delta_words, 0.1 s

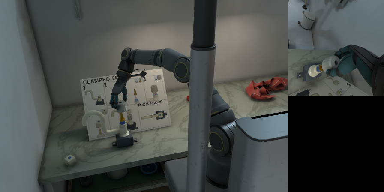R -134 534 961, 0 100 0, -60 0 -80, 39, tips 13 11 105, 20 63 105, 5 62 105. Base. Camera 742, -3 46 89, 100 6 0

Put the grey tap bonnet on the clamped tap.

R left 1 down 12 near 1 tipaway 2 tipleft 3 close 15t501513499i499492499m500494498 B500500500
